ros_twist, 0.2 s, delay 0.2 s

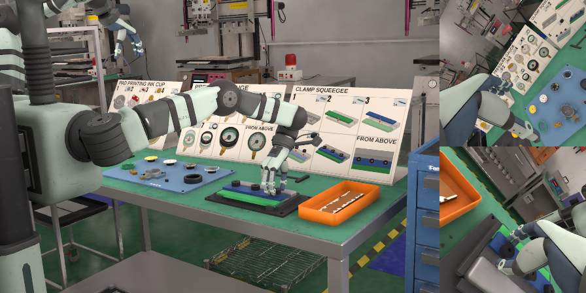R 486 -384 847, 0 0 -100, -100 6 0, 34, tips 13 16 104, 20 62 106, 6 63 105, -9 33 55. L 443 124 1218, 0 0 -100, -100 0 0, 81, tips 13 10 103, 18 -89 104, 3 -89 105, -11 -90 102. Base. Camera -610 -1126 1298, 74 63 -24, 64 -77 -6

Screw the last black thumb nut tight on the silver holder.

right_twist: {linear: {x: 0.000, y: -0.006, z: -0.003}, angular: {x: -0.03, y: 0.03, z: 0.64}}
right_gripper: {position: 0.034}
right_thumb: {thumb_x: 0.000, thumb_y: 0.000, thumb_z: 0.000}
right_index: {index_x: 0.000, index_y: 0.000, index_z: 0.000}
right_middle: {middle_x: 0.000, middle_y: 0.000, middle_z: 0.000}
right_ring: {ring_x: 0.000, ring_y: 0.000, ring_z: 0.000}
left_twist: {linear: {x: -0.001, y: -0.005, z: 0.001}, angular: {x: 0.00, y: 0.00, z: 0.00}}
left_gripper: {position: 0.081}
left_thumb: {thumb_x: 0.000, thumb_y: 0.000, thumb_z: 0.000}
left_index: {index_x: 0.000, index_y: 0.000, index_z: 0.000}
left_middle: {middle_x: 0.000, middle_y: 0.000, middle_z: 0.000}
left_ring: {ring_x: 0.000, ring_y: 0.000, ring_z: 0.000}
cmd_vel: {linear: {x: 0.000, y: 0.000}, angular: {z: 0.00}}
